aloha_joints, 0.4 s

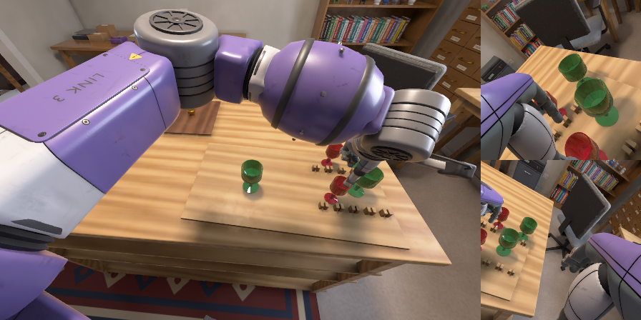R joints 90 112 -33 137 -81 71 -145, 345 -340 290, 0 0 -100, 100 0 0, 96, tips 15 -12 123, 21 106 124, 4 106 125, -13 107 122. L joints 125 4 -100 97 58 -78 90, 502 -131 131, 0 0 -100, -99 17 0, 32, tips 15 -14 125, 15 -79 125, 6 -44 74, -10 -41 66. Torso joints 400. Base. Head 20 48. Camera 171 27 458, 63 23 -74, 34 -94 0
[2.183, 0.069, -1.740, 1.696, 1.005, -1.359, 1.573, 0.34, 0.015, -0.014, 0.125, 0.015, -0.079, 0.125, 0.006, -0.044, 0.074, -0.010, -0.041, 0.066, 1.574, 1.953, -0.580, 2.392, -1.414, 1.238, -2.533, 1.00, 0.015, -0.012, 0.123, 0.021, 0.106, 0.124, 0.004, 0.106, 0.125, -0.013, 0.107, 0.122, 0.400, 0.000, 0.000, 0.000, 0.347, 0.837]

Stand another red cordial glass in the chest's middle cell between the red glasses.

[2.156, 0.066, -1.758, 1.692, 0.974, -1.347, 1.584, 0.34, 0.015, -0.014, 0.125, 0.015, -0.079, 0.125, 0.006, -0.043, 0.074, -0.010, -0.041, 0.066, 1.573, 1.953, -0.579, 2.392, -1.414, 1.238, -2.533, 1.00, 0.015, -0.012, 0.123, 0.021, 0.106, 0.124, 0.004, 0.106, 0.125, -0.013, 0.107, 0.122, 0.400, 0.000, 0.000, 0.000, 0.347, 0.837]
